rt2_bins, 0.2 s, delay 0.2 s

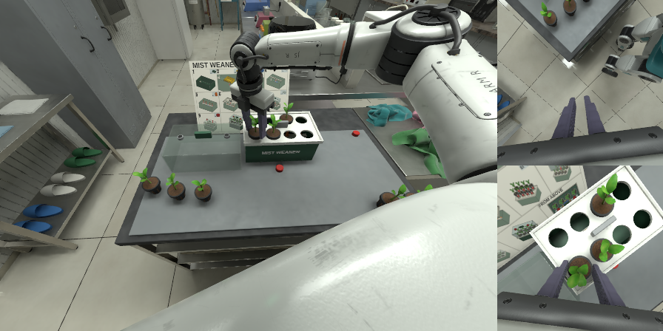R 562 -233 141, 7 -16 -98, -91 -42 0, 54. L 311 360 291, 0 0 -100, -84 -54 -1, 20. Base. Head -23 52. Camera 140 -29 529, 57 -24 -78, -39 -92 0

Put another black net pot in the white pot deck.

0 128 128 127 128 128 128 117 128 128 128 128 128 128 216 128 128 128 128 128
